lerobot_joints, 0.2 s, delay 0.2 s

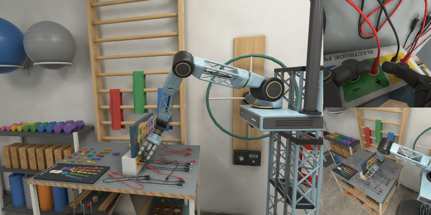R joints -12 68 -35 102 -70 -57 -5, 793 -51 867, 43 40 -81, -7 91 41, 17, tips 0 -22 157, 30 116 164, 0 19 161, -30 119 162. Torso joints 666. Camera 542 1210 1394, 10 -98 -15, -99 -10 -4
{"j1.pos": -12.4, "j2.pos": 67.9, "j3.pos": -35.1, "j4.pos": 102.4, "j5.pos": -69.8, "j6.pos": -56.7, "j7.pos": -5.5, "grip.pos": 11, "thumb_x.pos": 0.0, "thumb_y.pos": -21.9, "thumb_z.pos": 157.4, "index_x.pos": 30.3, "index_y.pos": 116.1, "index_z.pos": 163.9, "middle_x.pos": 0.0, "middle_y.pos": 18.5, "middle_z.pos": 160.9, "ring_x.pos": -30.3, "ring_y.pos": 118.6, "ring_z.pos": 161.9, "t1.pos": 665.8}

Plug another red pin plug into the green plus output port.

{"j1.pos": -12.9, "j2.pos": 67.7, "j3.pos": -33.6, "j4.pos": 106.7, "j5.pos": -61.8, "j6.pos": -56.1, "j7.pos": -10.1, "grip.pos": 10, "thumb_x.pos": 0.0, "thumb_y.pos": -20.4, "thumb_z.pos": 157.9, "index_x.pos": 30.3, "index_y.pos": 124.5, "index_z.pos": 157.1, "middle_x.pos": 0.0, "middle_y.pos": 17.8, "middle_z.pos": 160.3, "ring_x.pos": -30.3, "ring_y.pos": 124.4, "ring_z.pos": 156.9, "t1.pos": 665.8}
